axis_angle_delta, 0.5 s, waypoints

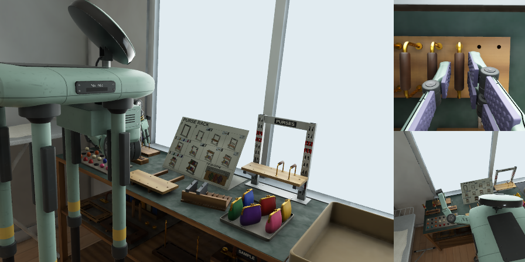R 757 441 855, 35 -1 -94, -1 -100 1, 21. Base. Camera -483 -876 1354, 78 58 -23, 61 -79 6

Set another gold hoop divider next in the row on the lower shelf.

position: 0.0 0.0 -0.7; rotation: 0.50 0.61 0.61 0.8; gripper: 0.0
base: 0.1 0.0 0.0
